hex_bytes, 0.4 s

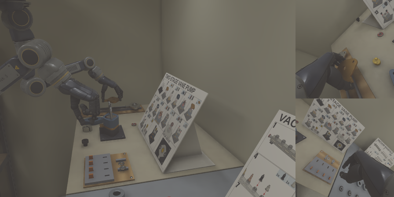R -188 258 679, 0 100 0, 97 0 23, 3, tips 15 34 125, 16 59 125, 6 44 74, -10 41 66, -21 39 60. L -216 371 1313, -1 100 7, -98 1 -20, 80, tips 15 -2 125, 22 -97 126, 4 -97 125, -12 -93 122, -27 -92 108. Base. Camera 1308, -1 27 96, 100 2 0

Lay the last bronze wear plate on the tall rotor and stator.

7FC7FB7FF800800800F88800800800800800800800800800800800800800800800C458695F6800800800512800800800800800800800800800800800800800800800800800800
